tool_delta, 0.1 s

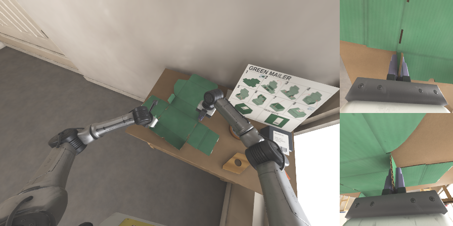R 197 651 303, -17 96 -23, 81 0 -58, 2. L -104 651 276, 17 96 24, 81 0 -58, 2. Base. Head 12 63. Camera 691, 0 89 46, 100 0 0

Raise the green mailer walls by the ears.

R493500506500521499498 L506502505500479500498 B500500500 E500500
